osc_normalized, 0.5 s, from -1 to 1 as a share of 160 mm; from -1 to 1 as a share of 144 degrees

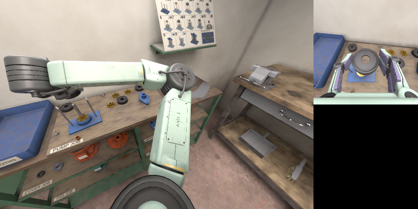R 648 337 233, 71 38 -59, 47 -88 0, 70. Base. Camera 239 -7 487, 74 -7 -67, -9 -100 0

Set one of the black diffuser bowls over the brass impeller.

[-0.016, 0.095, -0.176, 0.000, 0.000, 0.000, -0.02, 0.000, 0.000, 0.000]
